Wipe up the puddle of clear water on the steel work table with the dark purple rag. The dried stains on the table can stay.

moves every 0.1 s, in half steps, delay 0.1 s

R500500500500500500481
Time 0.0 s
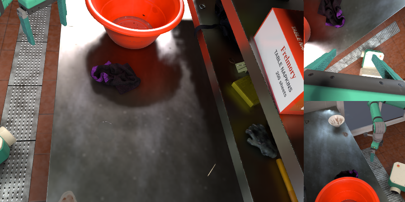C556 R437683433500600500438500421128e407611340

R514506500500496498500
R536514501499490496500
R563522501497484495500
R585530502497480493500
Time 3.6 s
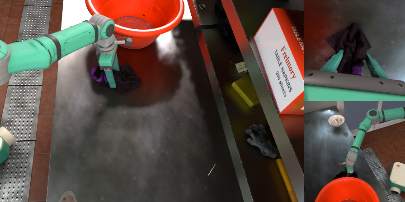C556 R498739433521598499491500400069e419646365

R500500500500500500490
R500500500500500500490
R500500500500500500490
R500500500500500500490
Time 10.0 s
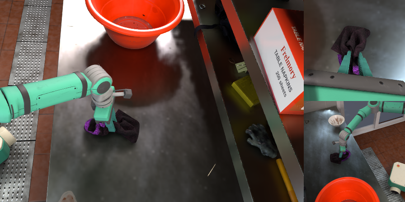C556 R500740381521598498490500400025e405645332

R477508575
R471508558
R468508538
R462508511
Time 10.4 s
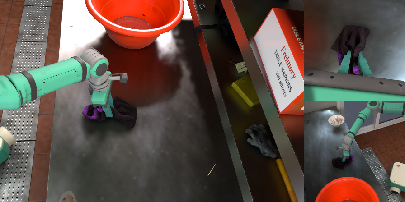C556 R495740393522598498490500400025e407644335

R460508486
R461508460
R467506438
R476506418
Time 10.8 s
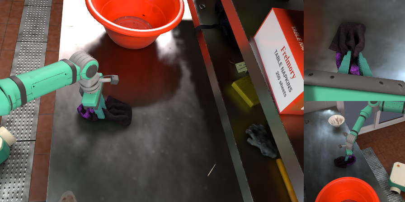C556 R487740386522598499490501400025e401643326

R485506407
R499508401
R509508400
R518508406
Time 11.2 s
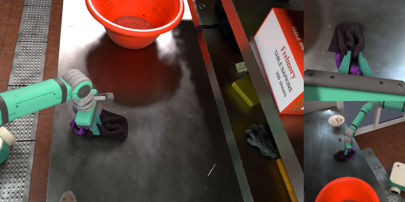C556 R486740369521598499491501400025e395643318

R524508419
R531508438
R533508456
R524508477
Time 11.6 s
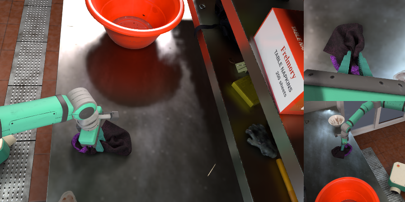C556 R492740354521598499491501400025e392644315

R510508489
hold
hold
hold
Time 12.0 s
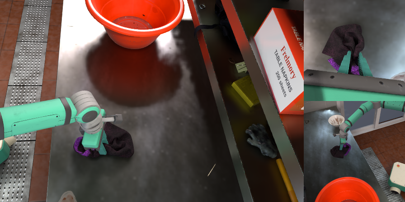C556 R494740352521598499491501400025e393644317

R500484498
R500458498
R501432504
R502414516
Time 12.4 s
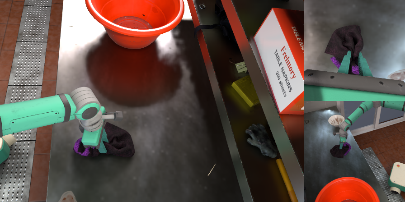C556 R494735352521598498490500400024e393642316

R500416542
R500430567
R504458585
R506478596
